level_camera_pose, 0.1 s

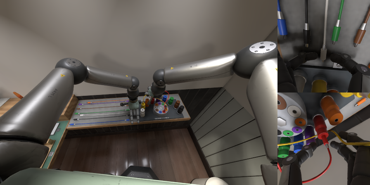R 116 538 484, 6 85 53, -88 -20 43, 30, tips 0 -25 145, 23 41 146, 0 23 147, -23 41 147. L -39 661 419, -1 100 0, -13 -1 99, 25, tips 0 22 129, 23 -103 129, 0 -20 131, -23 -102 129. Base. Camera 1512, 0 72 69, 100 0 0
R529635371506585553412480543030t500500500i500500500m500500500r500500500 L490665355499600500487499599025t500500500i500500500m500500500r500500500 B500500500

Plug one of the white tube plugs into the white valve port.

R529631370506585553412480543030t500499499m500499500 L490666355499600500487500599016t500495500m500505500
